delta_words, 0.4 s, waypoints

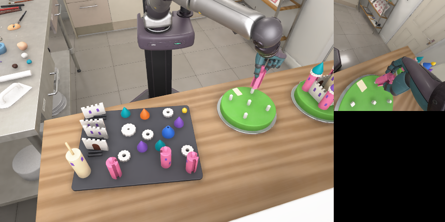R 330 531 643, 0 100 0, 70 0 71, 26, tips 14 25 124, 24 65 125, 6 67 125, -10 38 58, -22 42 51. Camera 678, -1 76 65, 100 1 0

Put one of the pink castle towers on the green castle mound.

R left 3 down 5 away 3 tipnear 1 cw 1 tipright 2 close 15t501516496i499494498m501492497r500500500l500500500
